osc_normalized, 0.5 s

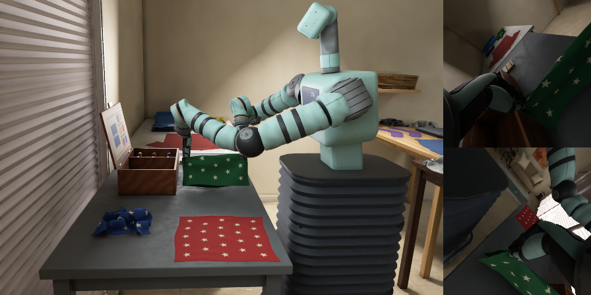R 321 -90 134, 0 1 -100, -2 100 1, 0, tips 11 33 105, 17 40 105, 2 40 106. L 544 -88 134, 0 0 -100, -1 100 0, 0, tips 11 -33 105, 19 -40 105, 3 -40 104. Base. Camera 512 1197 478, -7 -97 -24, -100 7 3

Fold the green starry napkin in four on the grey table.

[-0.004, -0.264, 0.022, 0.000, 0.000, 0.000, 1.00, 0.000, 0.000, 0.000, 0.000, 0.000, 0.000, 0.000, 0.000, 0.000, -0.002, -0.256, 0.023, 0.000, 0.000, 0.000, 1.00, 0.000, 0.000, 0.000, 0.000, 0.000, 0.000, 0.000, 0.000, 0.000, 0.000, 0.000, 0.000]
